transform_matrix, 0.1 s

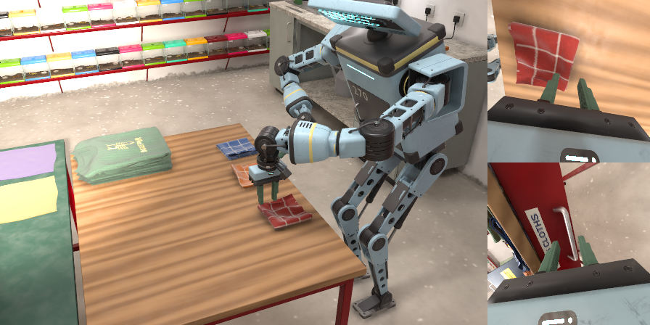R 375 -261 711, 75 0 -66, -66 0 -75, 36. L 615 217 860, 0 0 -100, 100 3 0, 36. Base. Camera 1106 1312 1693, -30 -81 -50, -93 36 -2
right matrix: -0.005 -0.660 0.751 0.375 -1.000 0.005 -0.003 -0.261 -0.001 -0.751 -0.660 0.711; gripper: 0.036
left matrix: -0.029 1.000 0.000 0.615 1.000 0.029 0.000 0.217 0.000 0.000 -1.000 0.860; gripper: 0.036
base: 0.000 0.000 0.000

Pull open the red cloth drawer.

right matrix: -0.005 -0.660 0.751 0.378 -1.000 0.005 -0.003 -0.261 -0.002 -0.751 -0.660 0.708
left matrix: -0.030 1.000 0.000 0.615 1.000 0.030 0.000 0.217 0.000 0.000 -1.000 0.860
